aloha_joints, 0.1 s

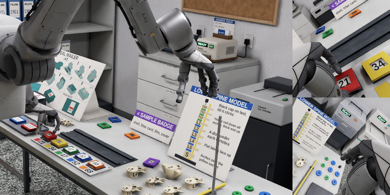R joints 4 139 -22 138 71 -19 68, 486 -426 401, 0 0 -100, 100 0 0, 104, tips 9 -10 133, 25 112 135, 7 113 135, -11 113 131. L joints -6 62 -37 124 9 -49 66, 453 356 31, 2 -10 -100, -100 -4 -2, 24, tips 15 -21 122, 18 -75 124, 7 -48 68, -11 -46 60. Torso joints 813. Base. Camera -470 -1332 782, 62 73 -29, 77 -64 5
[-0.112, 1.081, -0.639, 2.156, 0.158, -0.863, 1.149, 0.23, 0.015, -0.021, 0.122, 0.018, -0.075, 0.124, 0.007, -0.048, 0.068, -0.011, -0.046, 0.060, 0.074, 2.420, -0.390, 2.403, 1.233, -0.339, 1.190, 1.00, 0.009, -0.010, 0.133, 0.025, 0.112, 0.135, 0.007, 0.113, 0.135, -0.011, 0.113, 0.131, 0.813, 0.000, 0.000, 0.000]

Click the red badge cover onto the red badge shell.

[-0.114, 1.065, -0.639, 2.145, 0.146, -0.870, 1.155, 0.09, 0.016, -0.037, 0.119, 0.020, -0.060, 0.118, 0.007, -0.049, 0.068, -0.011, -0.046, 0.061, 0.073, 2.419, -0.389, 2.402, 1.232, -0.340, 1.190, 1.00, 0.009, -0.010, 0.133, 0.025, 0.112, 0.135, 0.007, 0.113, 0.135, -0.011, 0.113, 0.131, 0.813, 0.000, 0.000, 0.000]
